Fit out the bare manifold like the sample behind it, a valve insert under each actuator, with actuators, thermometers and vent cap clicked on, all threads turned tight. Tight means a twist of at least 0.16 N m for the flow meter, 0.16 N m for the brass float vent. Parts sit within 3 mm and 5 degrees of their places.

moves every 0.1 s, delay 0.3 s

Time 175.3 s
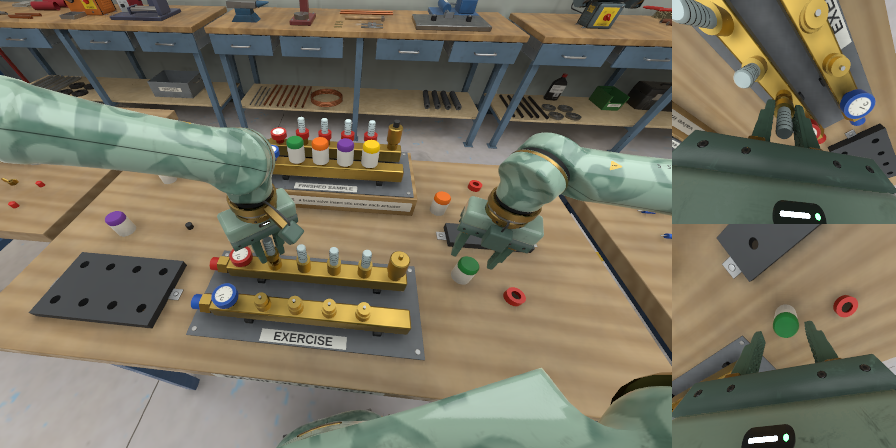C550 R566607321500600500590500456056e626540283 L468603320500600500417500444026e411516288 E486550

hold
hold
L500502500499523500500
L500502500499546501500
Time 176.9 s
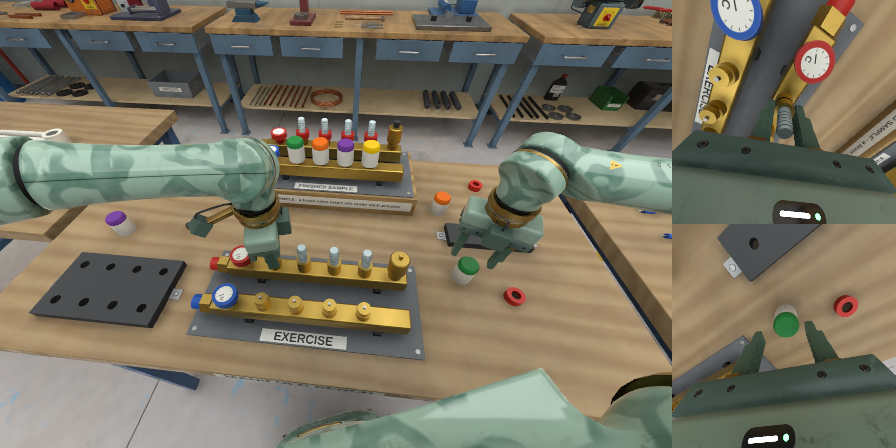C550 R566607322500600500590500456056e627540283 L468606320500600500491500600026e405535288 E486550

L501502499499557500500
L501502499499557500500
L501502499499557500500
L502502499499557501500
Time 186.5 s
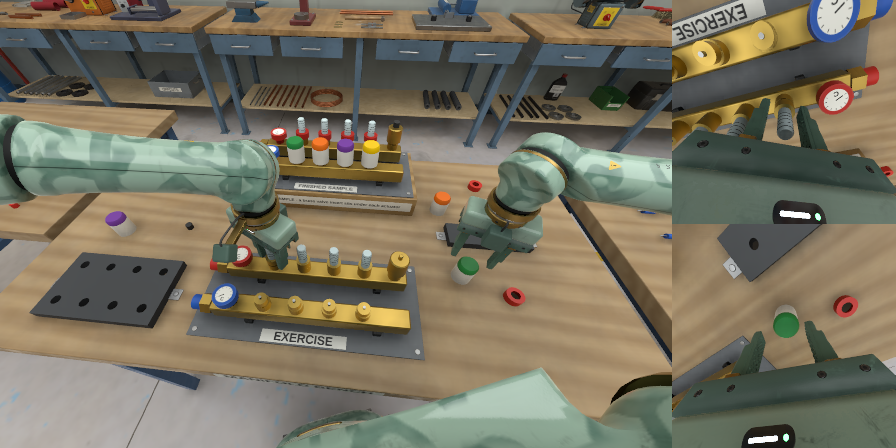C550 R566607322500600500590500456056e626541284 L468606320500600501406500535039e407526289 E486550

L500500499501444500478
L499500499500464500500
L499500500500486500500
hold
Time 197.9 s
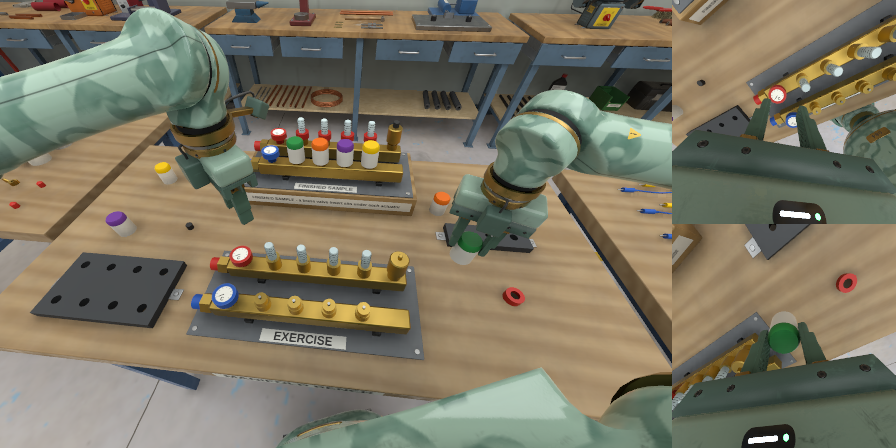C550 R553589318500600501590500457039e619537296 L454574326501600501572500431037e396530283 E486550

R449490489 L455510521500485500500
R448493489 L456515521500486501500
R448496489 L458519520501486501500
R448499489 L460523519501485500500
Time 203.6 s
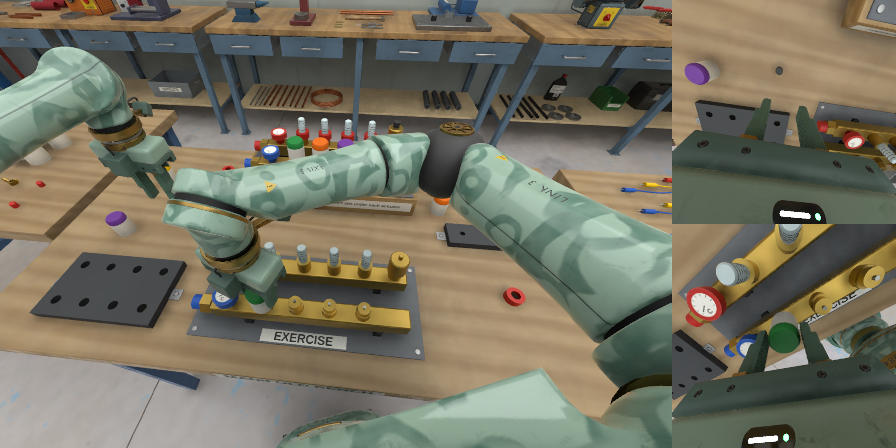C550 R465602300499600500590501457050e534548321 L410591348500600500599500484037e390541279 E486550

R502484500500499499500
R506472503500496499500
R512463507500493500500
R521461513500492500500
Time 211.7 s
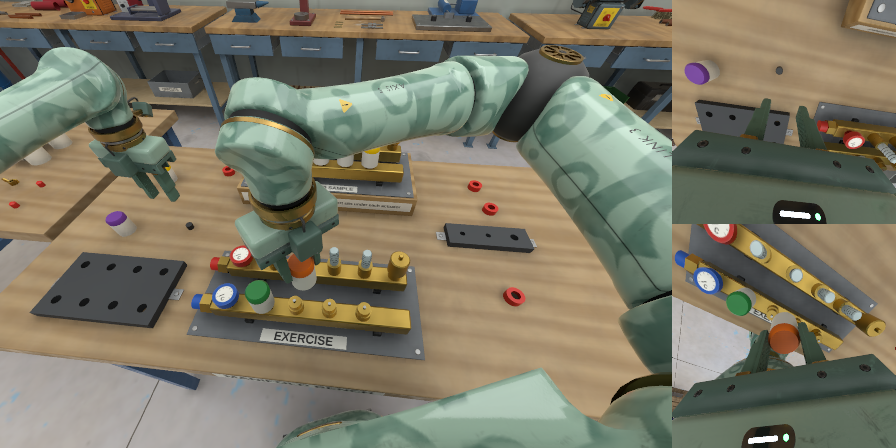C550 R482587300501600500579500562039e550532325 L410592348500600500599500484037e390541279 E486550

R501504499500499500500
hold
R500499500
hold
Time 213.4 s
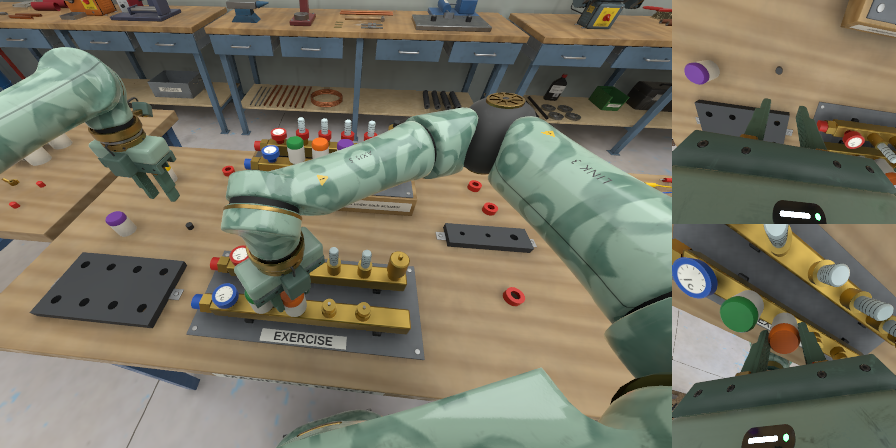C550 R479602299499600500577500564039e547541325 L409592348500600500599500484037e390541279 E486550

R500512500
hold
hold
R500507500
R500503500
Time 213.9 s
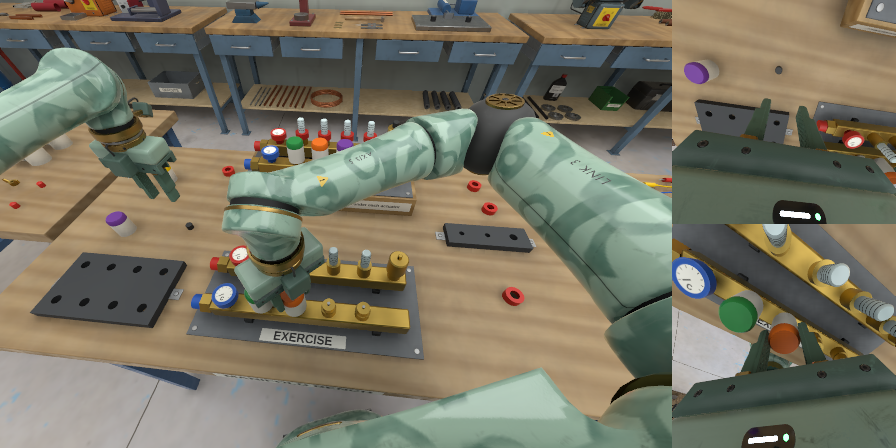C550 R479602299499600500577500564039e546542325 L409591348500600500599500484037e390542279 E486550

R500500500
R500497500
R499496500
hold
hold
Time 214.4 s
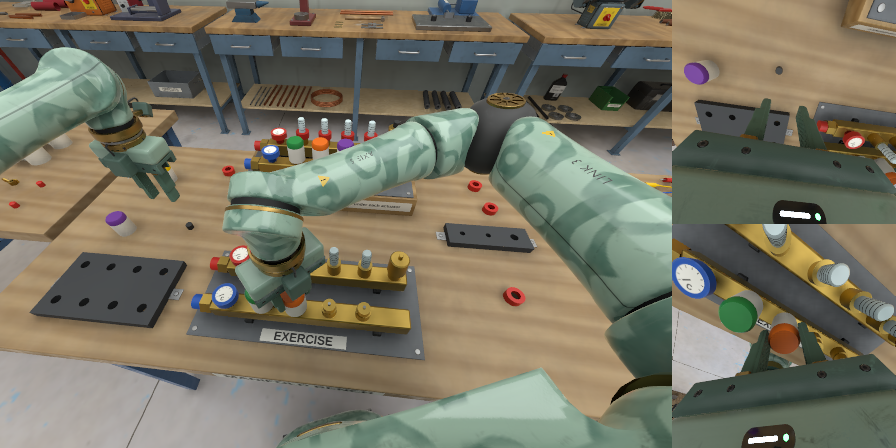C550 R480602299499600500577500564039e547541325 L410591348500600500599500484037e390541278 E486550

R499496500500500500511
hold
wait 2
R502494499
R503484500
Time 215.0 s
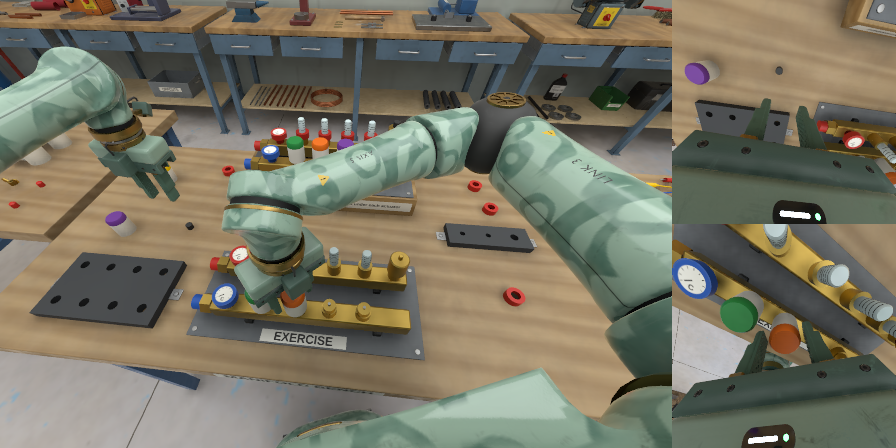C550 R479601299499600500577500564050e547541325 L410591348500600500599500484037e390541278 E486550

R507472503
R515463506
R525462510
R536468514
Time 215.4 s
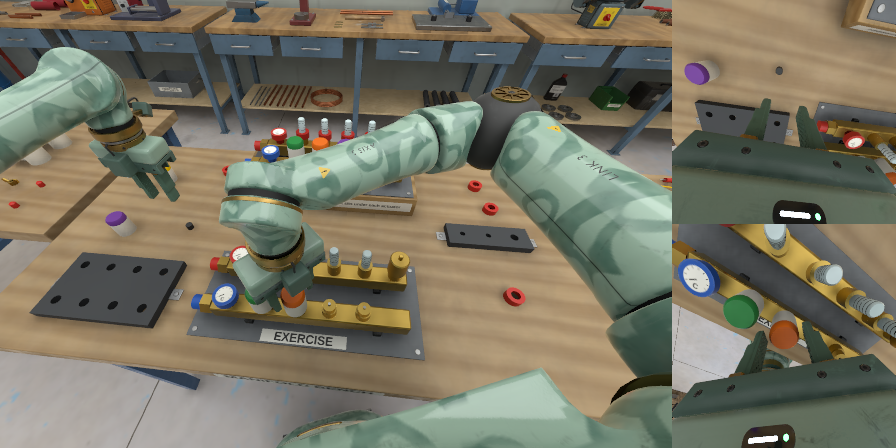C550 R480598299499600500577500564050e547539325 L410592348500600500599500484037e390541278 E486550

R544477515
R549487515
R551495515
R552501514
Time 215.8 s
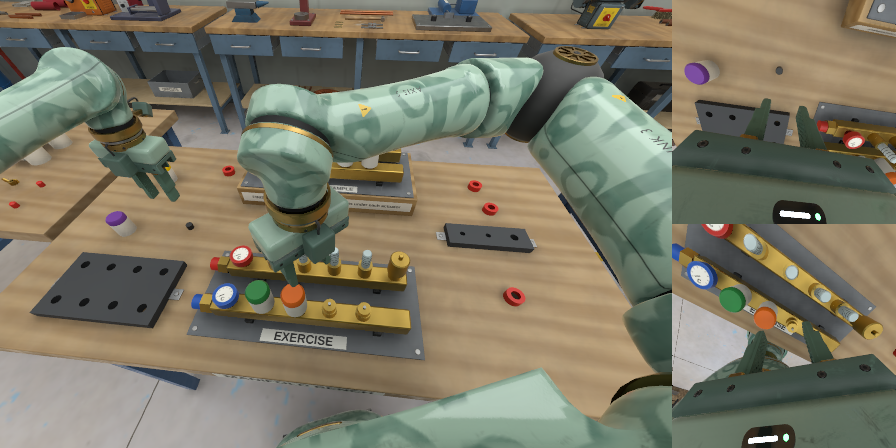C550 R492582304499600500577501564050e565528325 L410592348500600500599500484037e390541278 E486550

R552506511
R552510509
R552512508
R552514506
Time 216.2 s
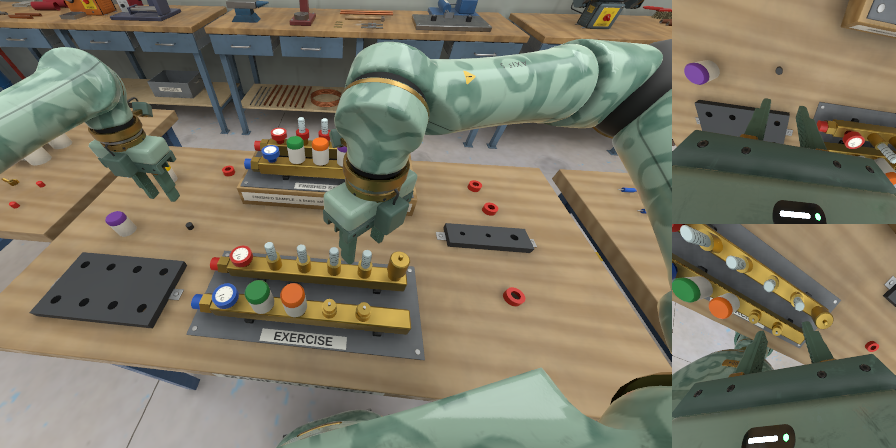C550 R514580311499600500577501563050e589528318 L410592348500600500599500484037e390541278 E486550

R552517505
R551519503
R550520501
R549522499
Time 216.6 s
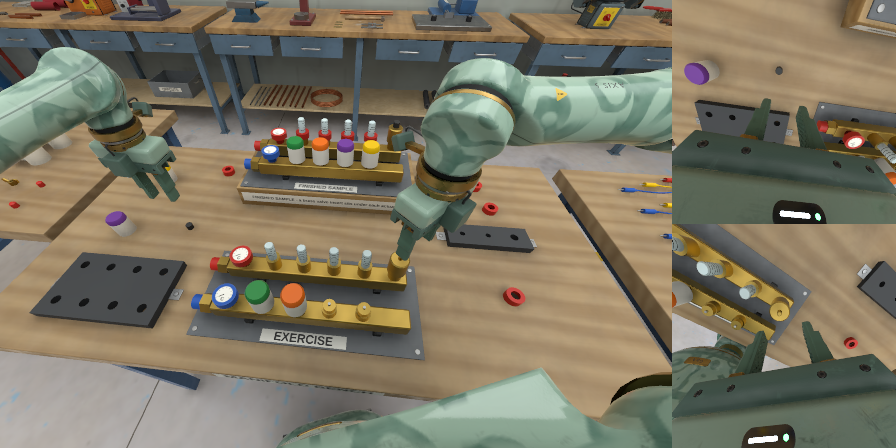C550 R536586314499600500577501564050e611531304 L410592348500600500599500484037e390541278 E486550

R548523498
R547524497
R547526495
R546527493500500500500
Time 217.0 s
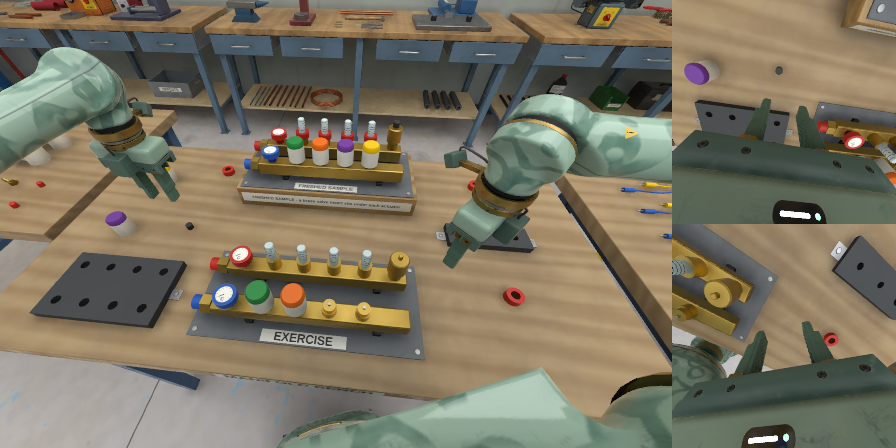C550 R557595314499600500577501564050e626536285 L409591348500600500599500484037e390541278 E486550

R542527492
R538527492
R529524493
R519520494
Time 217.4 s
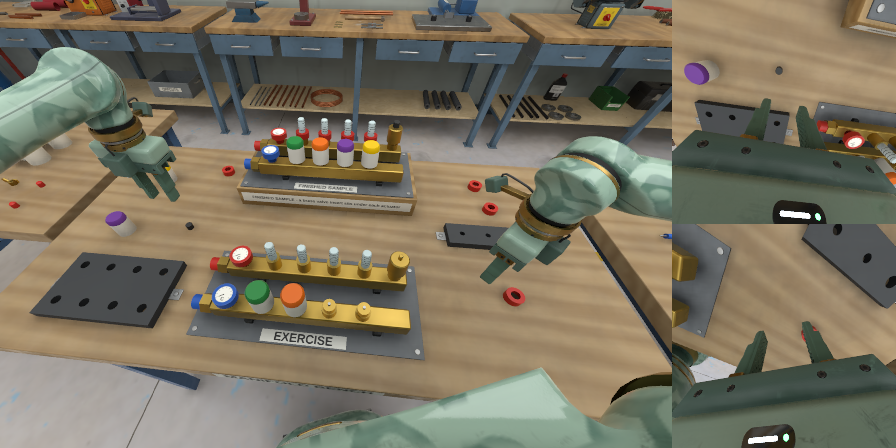C550 R577606312499600500577501564050e633538265 L409591348500600500599500484037e390541279 E486550

R510514496
R504506498500501500500
hold
hold
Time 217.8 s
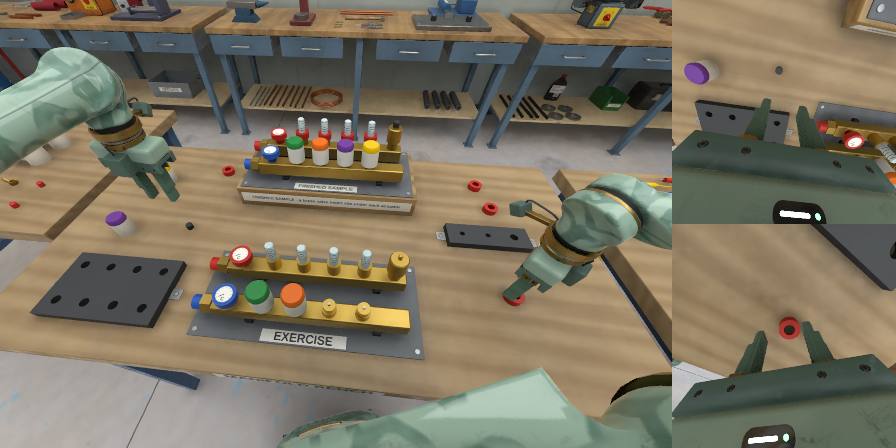C550 R588616309500600500577500564050e634537258 L409591348500600500599500484037e390541279 E486550

R502507499
R504515499
R503516499500500499500
R501512499
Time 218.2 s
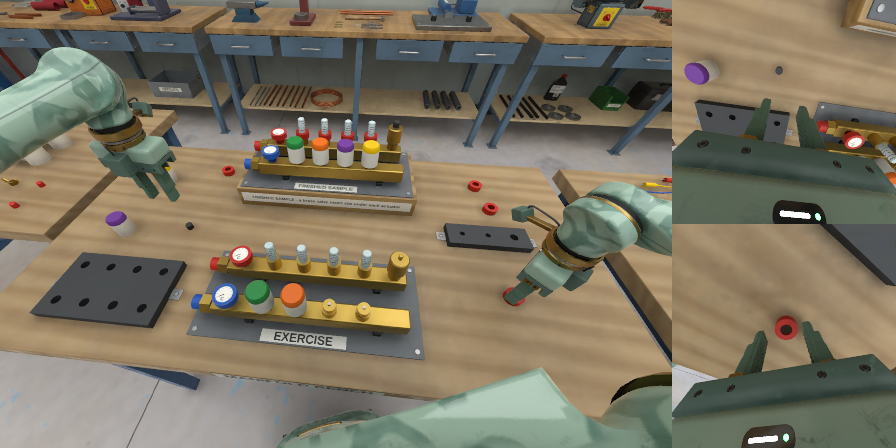C550 R589617309499600500578500563050e635537258 L410591348500600500599500484037e390541279 E486550

hold
R500501499
hold
R500500500500500500475
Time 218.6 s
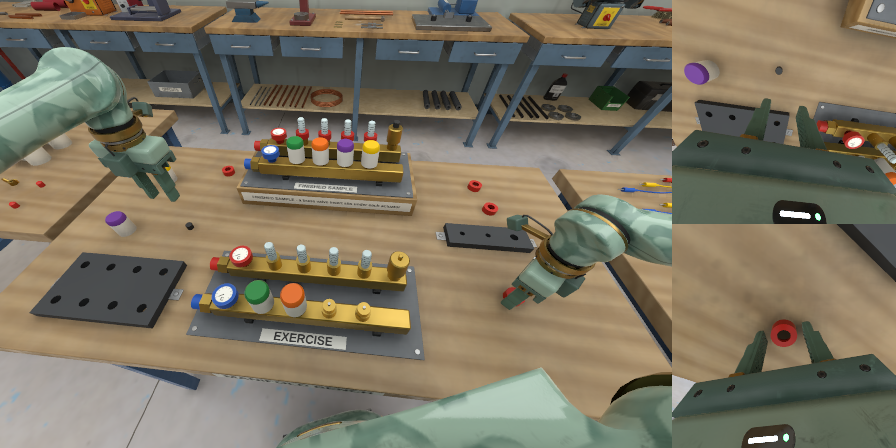C550 R590623308500600500577500563050e634538260 L410591348500600500599500484037e390541278 E486550

hold
hold
hold
hold
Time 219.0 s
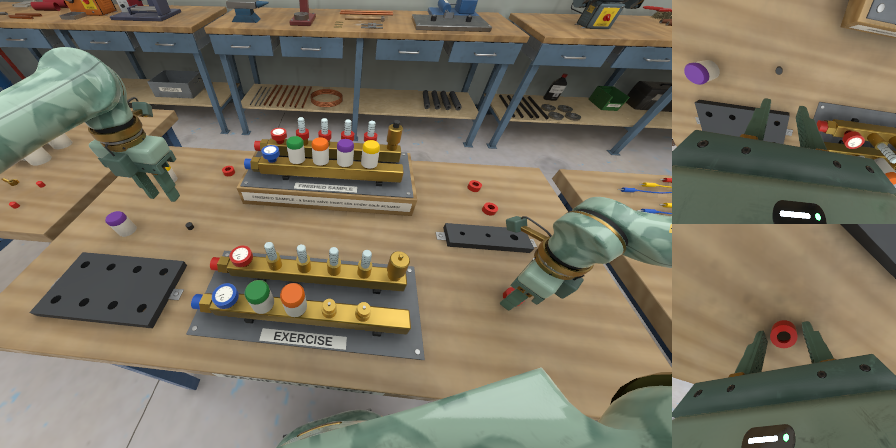C550 R590623308500600500577500563034e634538260 L410591348500600500599500484037e390541278 E486550

hold
R500496499
R499490500e502502495
R493481502
R485473505
R474469508
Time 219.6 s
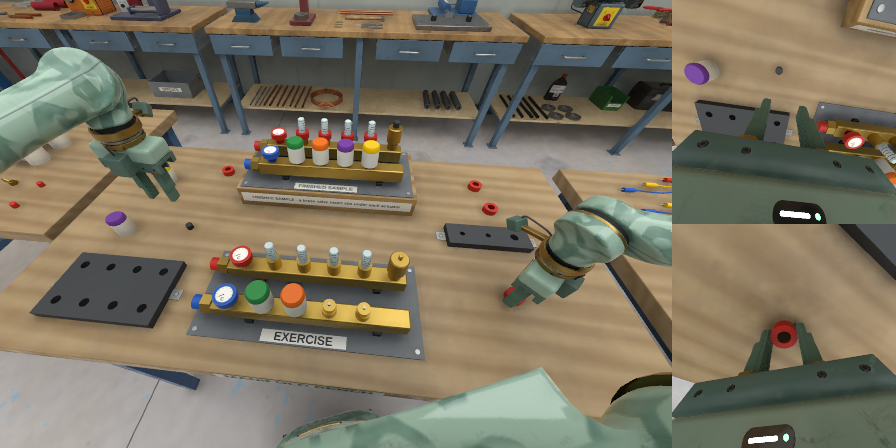C550 R590621308500600500577500563034e634538259 L410591348500600500599500484037e390541278 E486550

R464468511
R458469512
R455472511
R453474509e480494549
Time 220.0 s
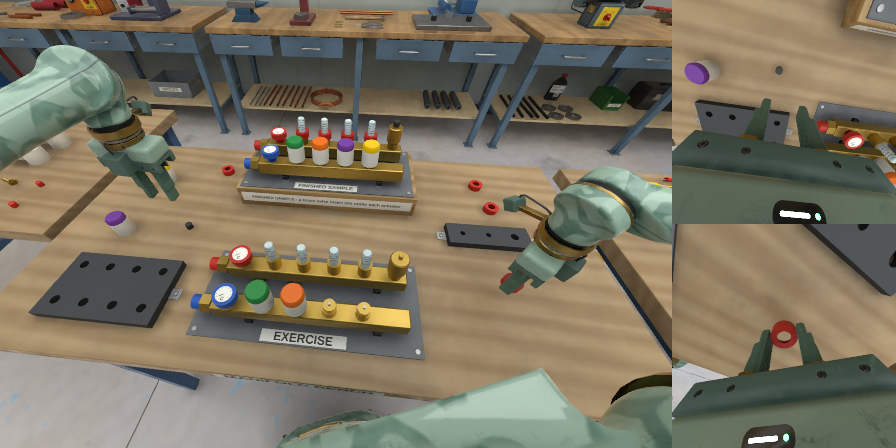C550 R579609312500600500578500563034e633538266 L410591348500600500599500484037e390541279 E486550

R452476507500499500500e475490550
R451478506
R451480505
R450481504
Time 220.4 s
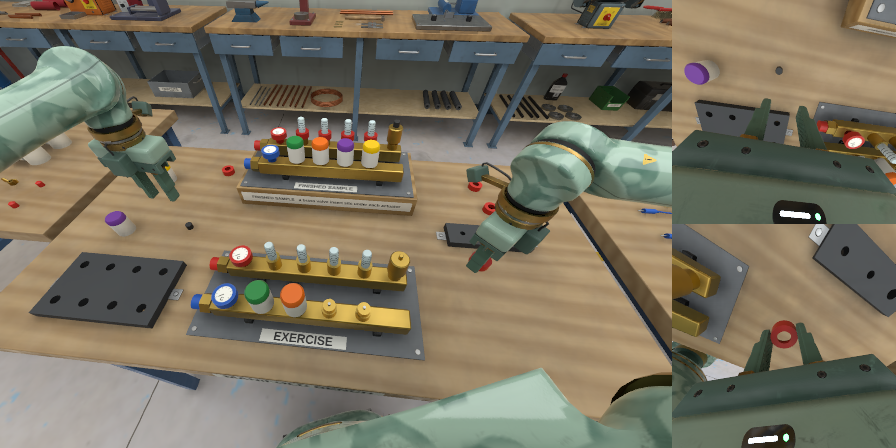C550 R559598316501600500577499563034e624536287 L409591348500600500599500484037e390541279 E486550

R449482502
R448485500
R448488499
R450493497
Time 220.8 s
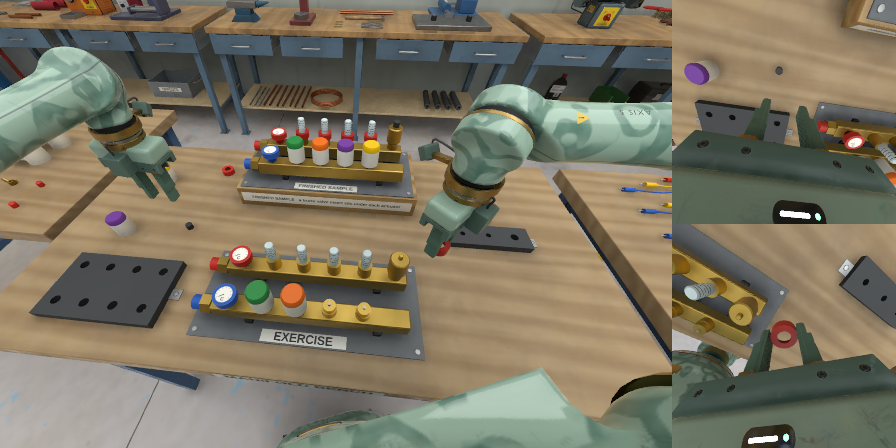C550 R537589318501600500577500564034e608532306 L410591348500600500599500484037e390541278 E486550

R456499496
R469507496
R482511497
R493509498
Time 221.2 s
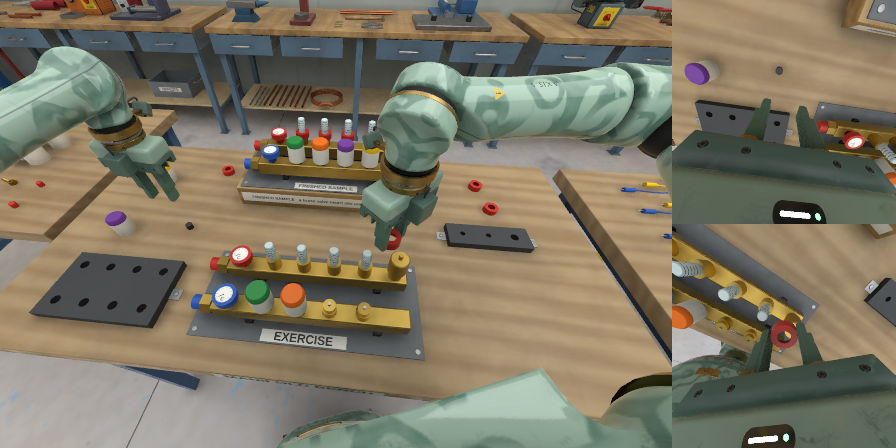C550 R516586317501600500577500564034e588531319 L410591348500600500599500484037e390541278 E486550

hold
R500500500
hold
hold
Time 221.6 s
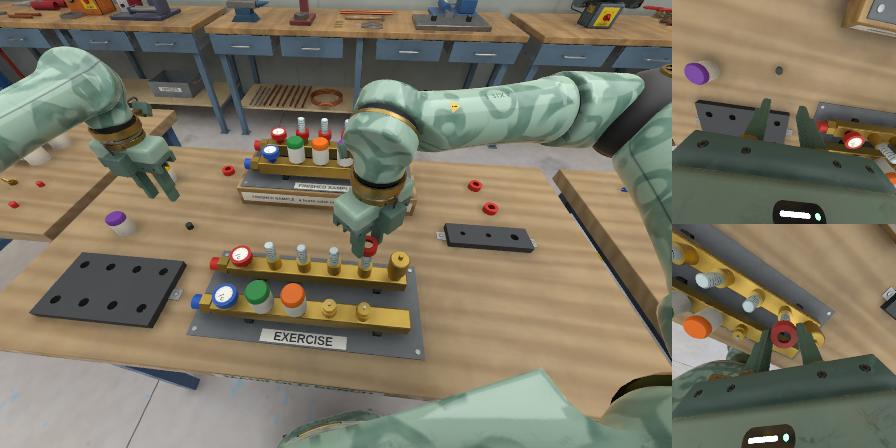C550 R511590317500600500577500564034e583533321 L410591348500600500599500484037e390541278 E486550

R502503500
R503506500
R502509499
R501511499
R500514500
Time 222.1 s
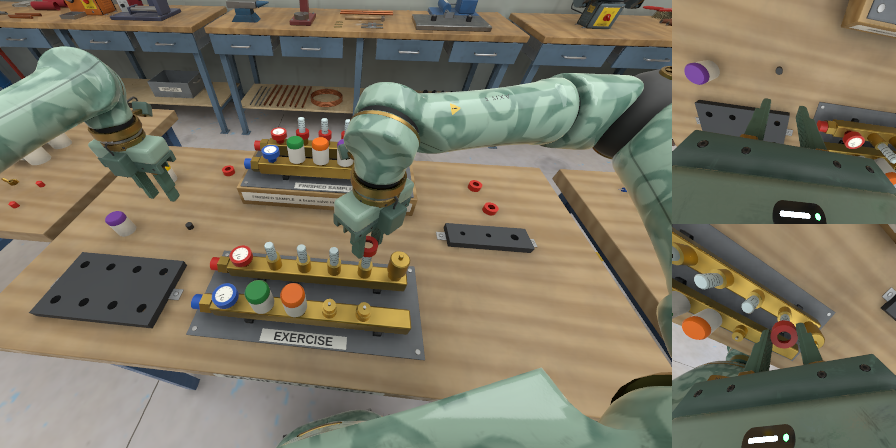C550 R512591317500600500577500564034e584534321 L410591348500600500599500484037e390541278 E486550

R500515500
R500510500
hold
hold
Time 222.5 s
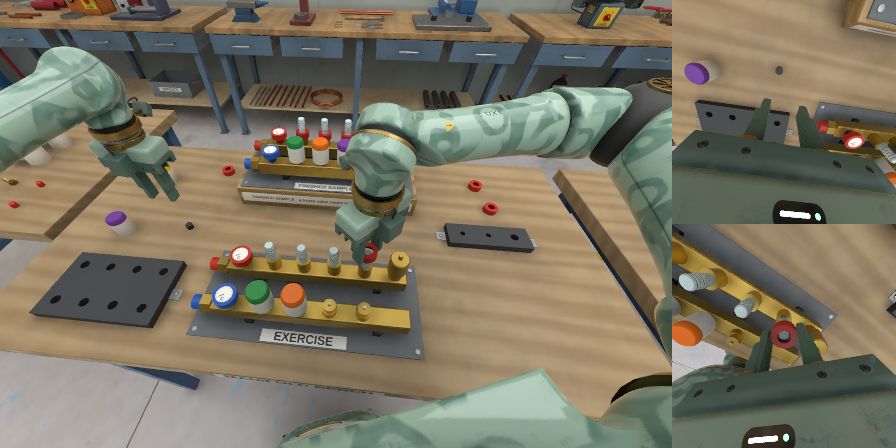C550 R512597317500600500577500564034e584537321 L410591348500600500599500484037e390541278 E486550

R500500499
R500501499
R500509500
R500517500
R500518500
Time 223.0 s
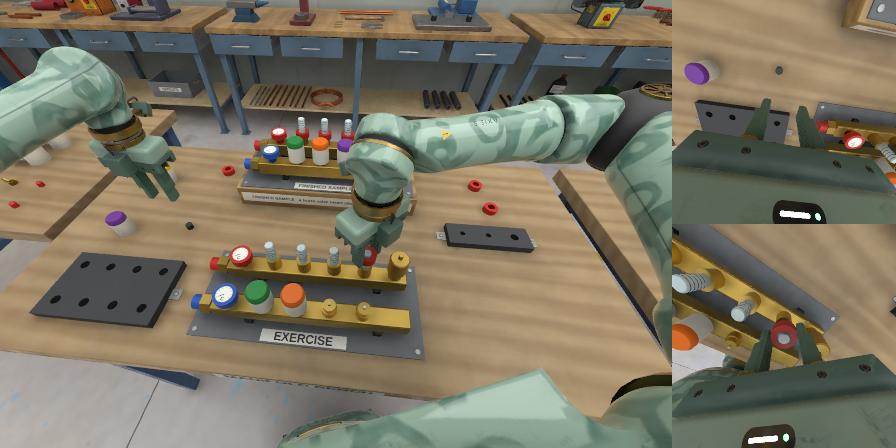C550 R512598317500600500577500564034e584538321 L410591348500600500599500484037e390541278 E486550

R500514500500500500511
R500508500
hold
hold
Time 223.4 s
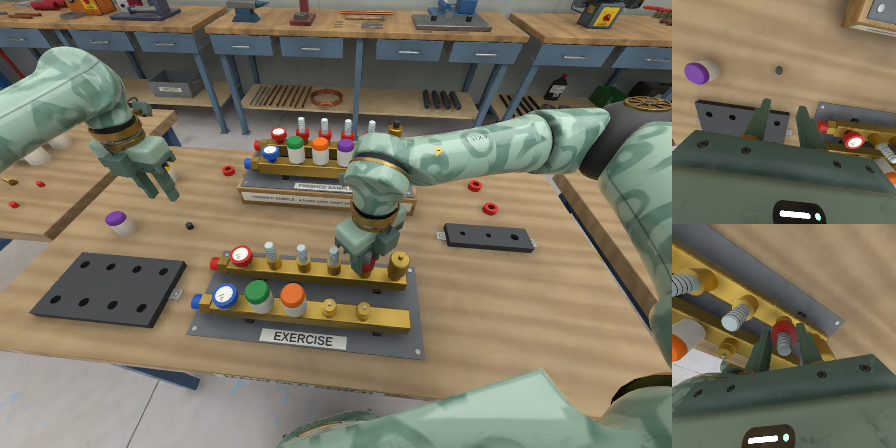C550 R512605317500600500577500564042e583541321 L410591348500600500599500484037e390541278 E486550

R501498499
R501489499
R502477500
R506464503
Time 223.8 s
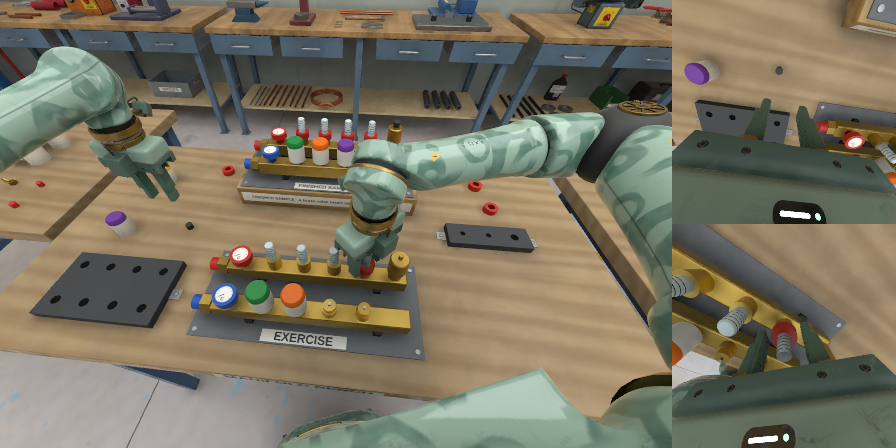C550 R512606317500600500577500564045e584542321 L410591348500600500599500484037e390541278 E486550

R511457506
R520457511
R528461516
R535471520
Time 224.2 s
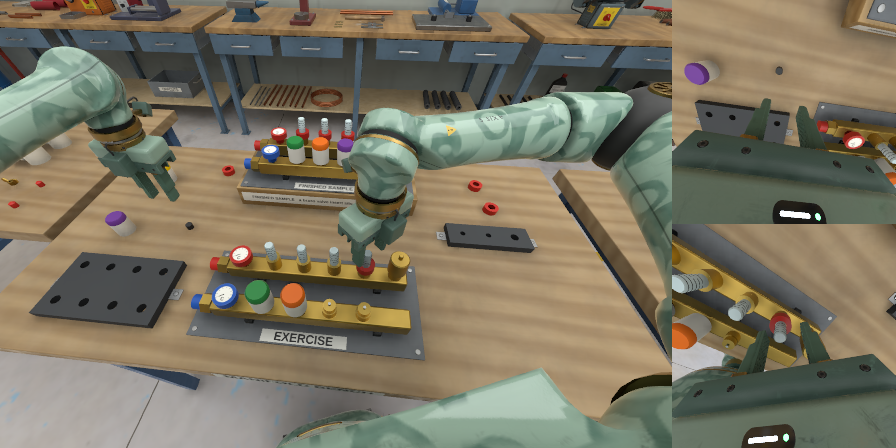C550 R515592318500600500577500564045e587534320 L410591348500600500599500484037e390541278 E486550

R540481524500500499506
R543492526
R544499527
R545505527
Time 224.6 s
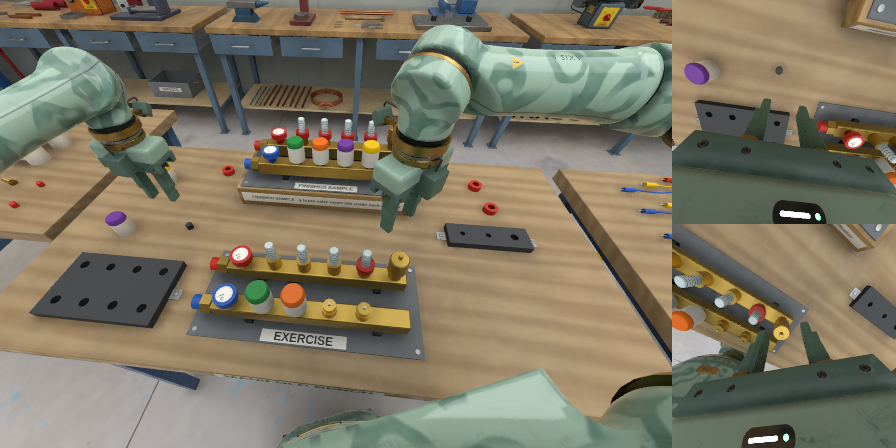C550 R529579327500600500577500564051e599527313 L410591348500600500599500484037e390541278 E486550

R545509527501500500500
R543513527
R542516526
R542518526
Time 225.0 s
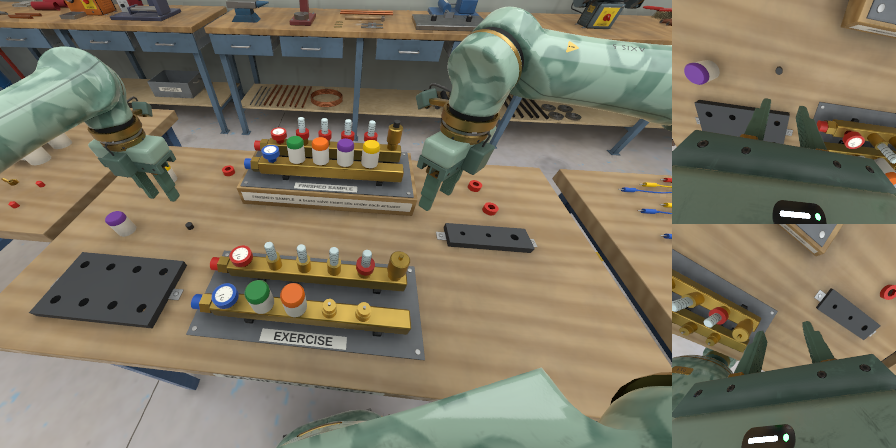C550 R545580337500600500577500564051e608527306 L410591348500600500599500484037e390541278 E486550

R542520526
R541521525500500500500
R540523524
R539525524
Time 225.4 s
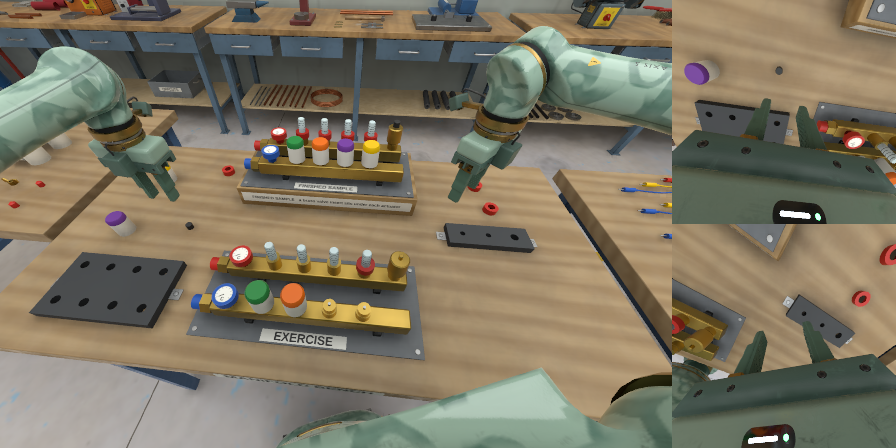C550 R566588349500600500577500564051e617531298 L410591348500600500599500484037e390541278 E486550

R538526525
R537527524e496505505
R536529523
R533529521501501500500
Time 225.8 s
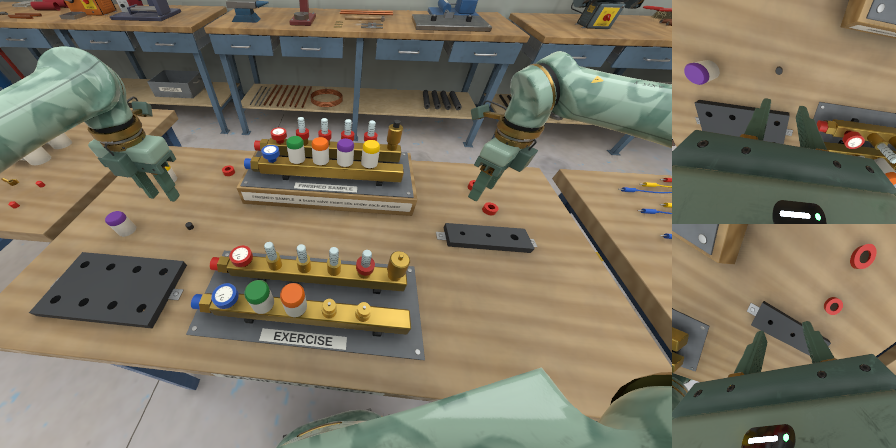C550 R583599360500600499577501564051e617535297 L410591348500600500599500484037e390541278 E486550

R529529519
R520525514
R511519508
R504510503
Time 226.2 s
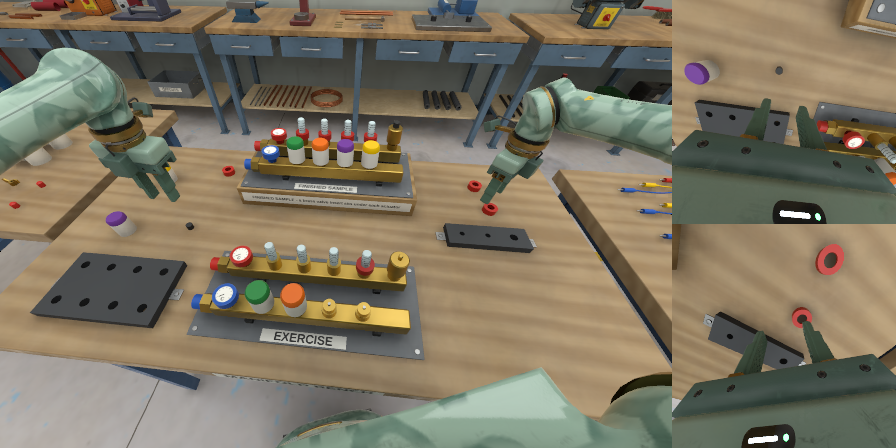C550 R598611369500600499577501563051e614539301 L409592348500600500599500484037e390542278 E486550

hold
hold
hold
R502509498
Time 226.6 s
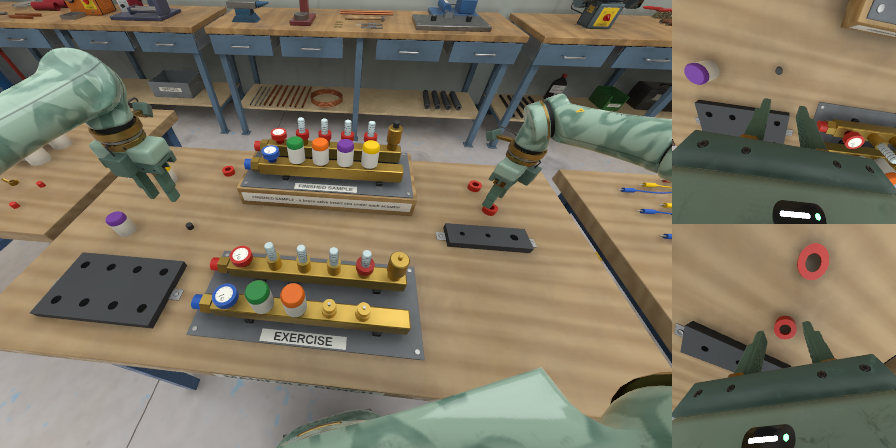C550 R601616371500600500577500563051e613541302 L409592348500600500599500484037e390541278 E486550

R504517496
R503518497
R501513499
R499507500501500500500
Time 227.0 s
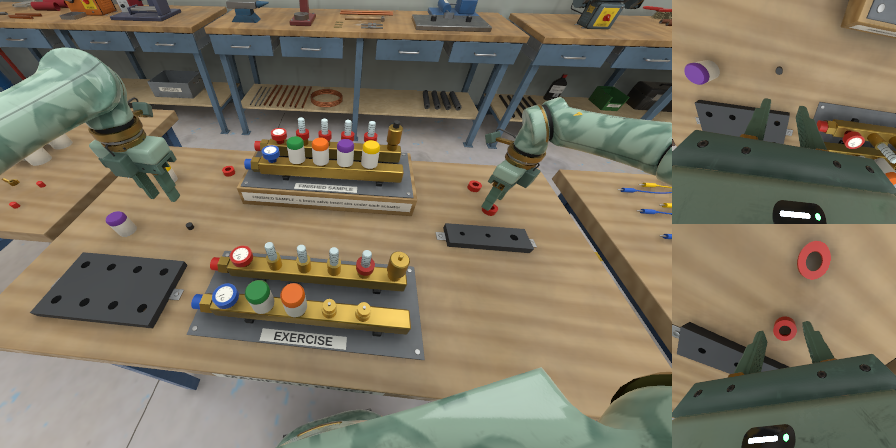C550 R602620370500600500577500563051e613543302 L410592348500600500599500484037e390542279 E486550

hold
hold
R501499499500500500474
hold
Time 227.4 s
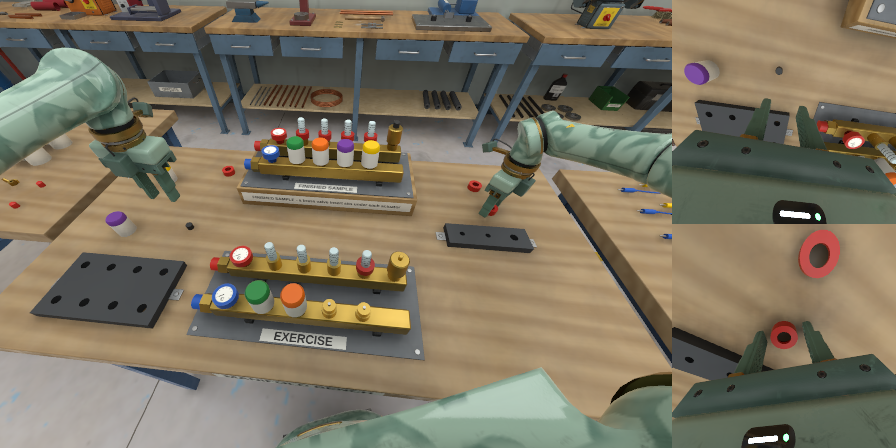C550 R602624370500600501577499563051e612544302 L410592348500600500599500484037e390541278 E486550

hold
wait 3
R500496499
R499490499
R494481496
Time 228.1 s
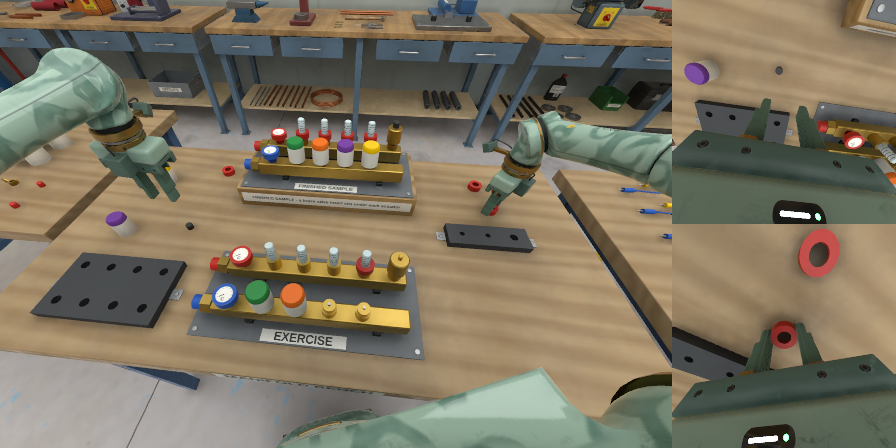C550 R602624370500600500577499563033e612544302 L409592348500600500599500484037e390541278 E486550

R485473492
R474470486
R464471481
R458474478
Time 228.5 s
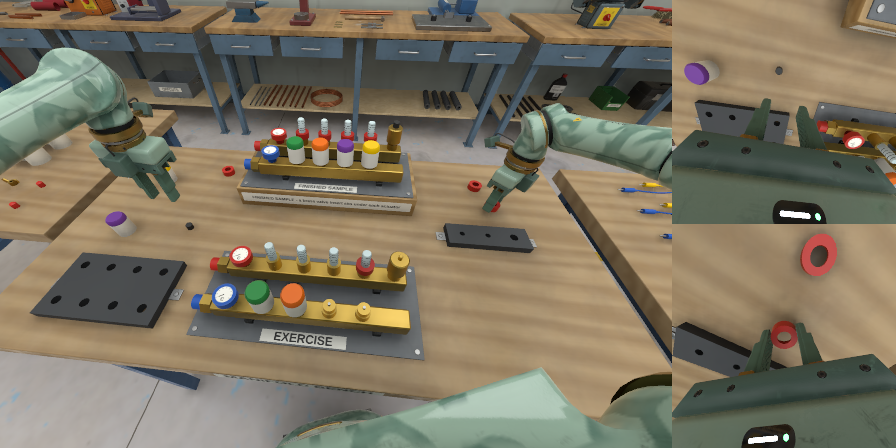C550 R600618369500600501577499563033e614542301 L409592348500600500599500484037e390541278 E486550

R456477477
R455480476
R454482476
R453484476
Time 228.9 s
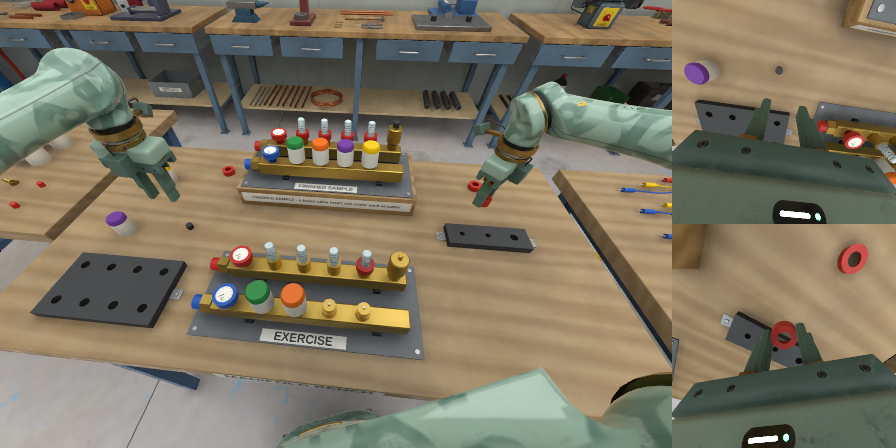C550 R582605360500600501577499563033e617537298 L410592348500600500599500484037e390542279 E486550

R453485476499500500500e488492513
R453486476
R453486476
R452488476
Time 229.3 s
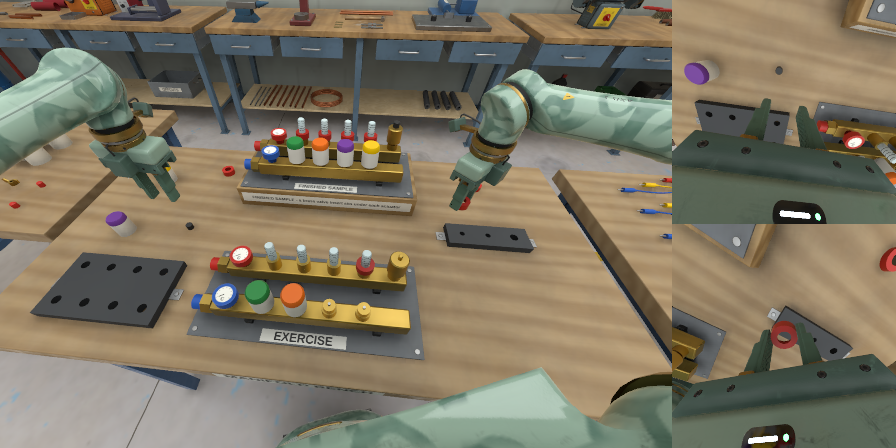C550 R565599352500600501577499563033e616536299 L409592348500600500599500484037e390542279 E486550

R452489475
R452489475
R453490476
R453491476
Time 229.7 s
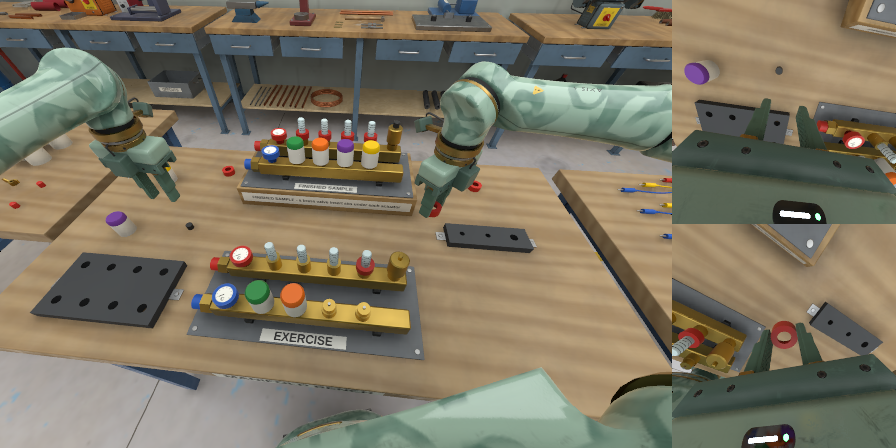C550 R542593340500600501578499563033e606533308 L409592348500600500599500484037e390542279 E486550

R452492476
R452494476
R453496476500499500500
R455498477
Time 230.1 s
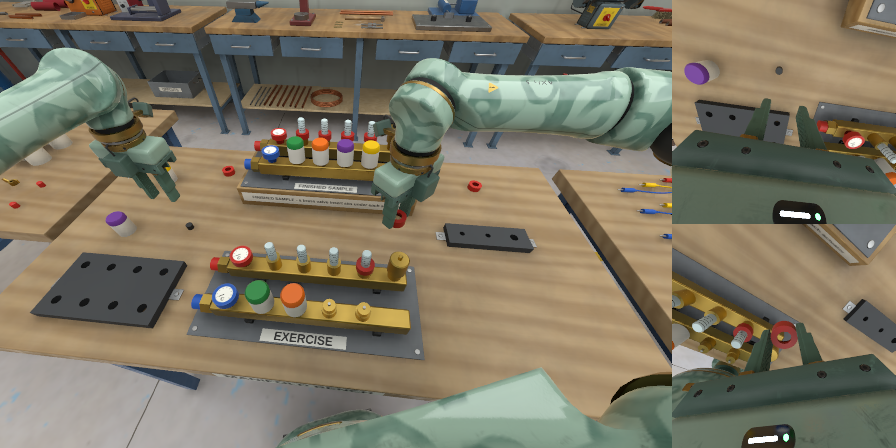C550 R521589330500600501578500563033e592531317 L409592348500600500599500484037e390542279 E486550

R459500479
R470504485
R481507490
R491505495
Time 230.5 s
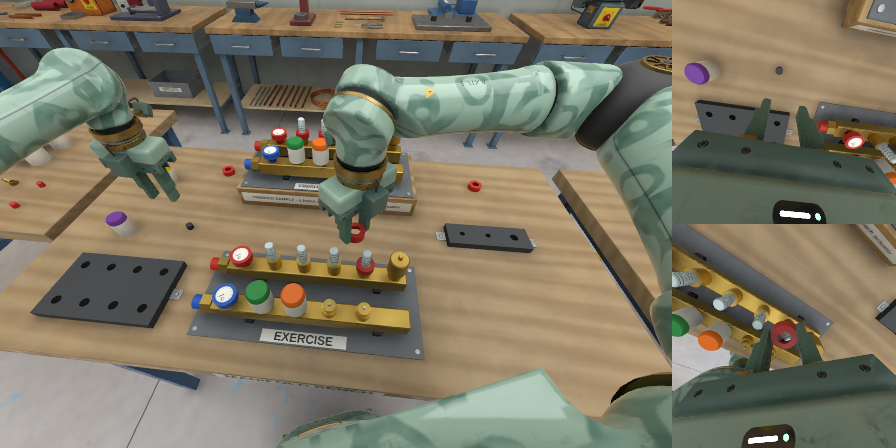C550 R502588321501600501577499564033e574532324 L410592348500600500599500484037e390541279 E486550

hold
hold
R501500500
hold
